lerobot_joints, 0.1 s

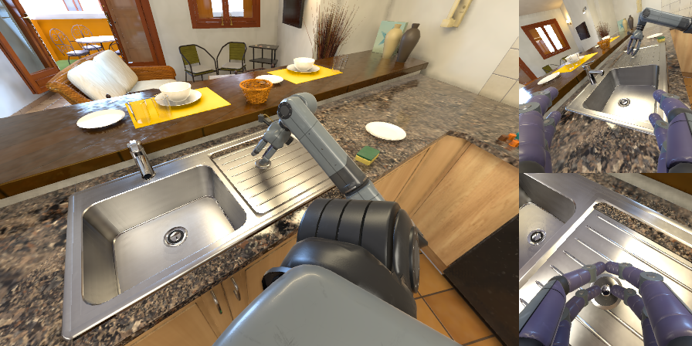R joints -28 42 54 120 71 -90 68, 462 -631 960, 52 13 -84, 23 -97 0, 0, tips 22 -8 175, 22 8 175, -22 18 176, -22 -18 176. L joints 30 66 -22 118 129 -55 17, 601 110 1103, 17 -94 -29, -94 -7 -33, 151, tips 22 88 176, 22 -88 176, -22 -88 176, -22 88 176. Torso joints 616. Camera 96 -71 1446, 41 -63 -66, -84 -55 0
{"right_j1.pos": -28.2, "right_j2.pos": 41.9, "right_j3.pos": 54.2, "right_j4.pos": 119.8, "right_j5.pos": 71.0, "right_j6.pos": -90.4, "right_j7.pos": 67.7, "right_grip.pos": 0, "right_thumb_x.pos": 22.1, "right_thumb_y.pos": -7.8, "right_thumb_z.pos": 175.5, "right_index_x.pos": 22.1, "right_index_y.pos": 8.4, "right_index_z.pos": 175.4, "right_middle_x.pos": -22.1, "right_middle_y.pos": 18.2, "right_middle_z.pos": 176.1, "right_ring_x.pos": -22.1, "right_ring_y.pos": -17.8, "right_ring_z.pos": 175.9, "left_j1.pos": 30.2, "left_j2.pos": 66.1, "left_j3.pos": -22.2, "left_j4.pos": 117.9, "left_j5.pos": 128.9, "left_j6.pos": -55.1, "left_j7.pos": 17.0, "left_grip.pos": 100, "left_thumb_x.pos": 22.1, "left_thumb_y.pos": 87.6, "left_thumb_z.pos": 175.9, "left_index_x.pos": 22.1, "left_index_y.pos": -87.7, "left_index_z.pos": 175.8, "left_middle_x.pos": -22.1, "left_middle_y.pos": -87.7, "left_middle_z.pos": 175.8, "left_ring_x.pos": -22.1, "left_ring_y.pos": 87.7, "left_ring_z.pos": 175.8, "t1.pos": 616.3}

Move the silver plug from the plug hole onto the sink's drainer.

{"right_j1.pos": -28.6, "right_j2.pos": 41.4, "right_j3.pos": 53.9, "right_j4.pos": 119.4, "right_j5.pos": 70.3, "right_j6.pos": -89.6, "right_j7.pos": 67.0, "right_grip.pos": 0, "right_thumb_x.pos": 22.1, "right_thumb_y.pos": -4.7, "right_thumb_z.pos": 174.5, "right_index_x.pos": 22.1, "right_index_y.pos": 5.0, "right_index_z.pos": 173.5, "right_middle_x.pos": -22.1, "right_middle_y.pos": 13.1, "right_middle_z.pos": 174.7, "right_ring_x.pos": -22.1, "right_ring_y.pos": -12.6, "right_ring_z.pos": 174.6, "left_j1.pos": 30.1, "left_j2.pos": 66.1, "left_j3.pos": -22.2, "left_j4.pos": 118.0, "left_j5.pos": 129.0, "left_j6.pos": -55.1, "left_j7.pos": 16.9, "left_grip.pos": 100, "left_thumb_x.pos": 22.1, "left_thumb_y.pos": 87.6, "left_thumb_z.pos": 175.9, "left_index_x.pos": 22.1, "left_index_y.pos": -87.7, "left_index_z.pos": 175.8, "left_middle_x.pos": -22.1, "left_middle_y.pos": -87.7, "left_middle_z.pos": 175.8, "left_ring_x.pos": -22.1, "left_ring_y.pos": 87.7, "left_ring_z.pos": 175.8, "t1.pos": 616.3}
